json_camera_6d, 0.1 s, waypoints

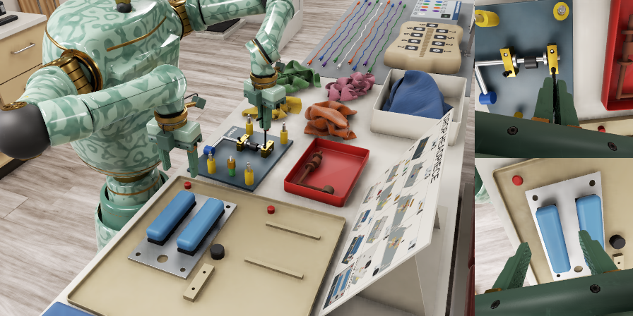R -131 23 1023, 6 82 57, 90 21 -39, 64. L 75 -93 1209, 6 81 58, 68 40 -62, 4. Base. Camera 737, -6 -82 -57
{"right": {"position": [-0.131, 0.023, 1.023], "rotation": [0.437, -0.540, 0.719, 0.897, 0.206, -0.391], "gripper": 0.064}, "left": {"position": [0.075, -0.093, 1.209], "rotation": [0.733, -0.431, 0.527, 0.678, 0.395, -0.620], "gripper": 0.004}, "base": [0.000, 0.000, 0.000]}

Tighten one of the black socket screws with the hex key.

{"right": {"position": [-0.132, 0.023, 1.023], "rotation": [0.437, -0.540, 0.719, 0.897, 0.206, -0.391], "gripper": 0.064}, "left": {"position": [0.073, -0.093, 1.209], "rotation": [0.074, -0.579, 0.812, 0.996, -0.005, -0.095], "gripper": 0.000}, "base": [0.000, 0.000, 0.000]}
